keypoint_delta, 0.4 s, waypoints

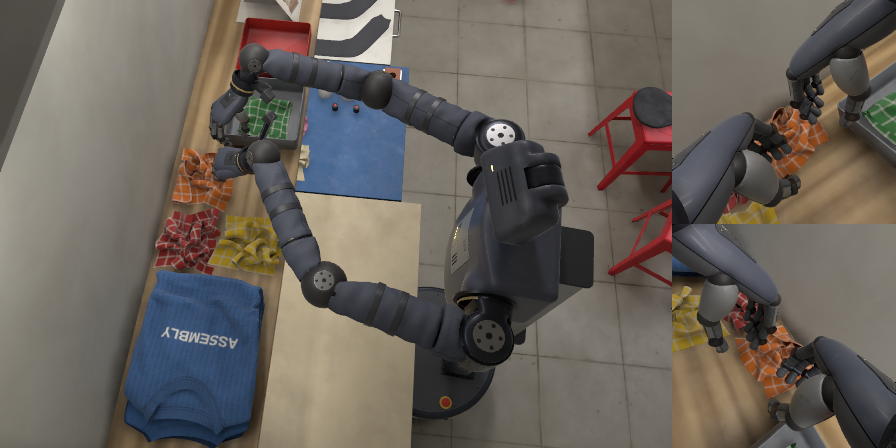R -242 1257 780, 9 98 -17, -87 0 -50, 29, tips 15 25 124, 21 69 125, 4 69 125, -13 69 122, -28 72 109. L -230 1258 692, 5 98 18, 97 0 -25, 29, tips 15 -25 125, 21 -69 126, 4 -69 125, -13 -70 121, -27 -71 109. Base. Camera 1784, 1 92 39, 100 -1 0

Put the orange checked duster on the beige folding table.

R487532478500501526482507544t500499500i500499500m500501500r500501500l500499500 L468531479490502427500507467i500500500m500500500r500500500l500500500 B500500500
